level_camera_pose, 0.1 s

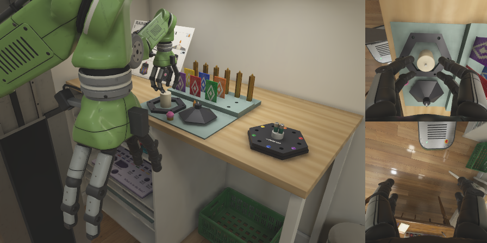R -89 276 319, 0 100 0, 45 0 89, 126, tips 18 -74 147, 18 74 147, -18 74 147, -18 -74 147. L -67 410 1090, 0 100 0, 66 0 75, 48, tips 18 32 146, 18 -32 147, -18 -32 146, -18 32 146. Base. Camera 501, 0 46 89, 100 -1 0
R478569330500600500545500589126t500500500i500500500m500500500r500500500 L483603523500600500566500575048t500500500i500500500m500500500r500500500 B500500500

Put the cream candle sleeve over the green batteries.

L484607522500600500566500575049m500501500
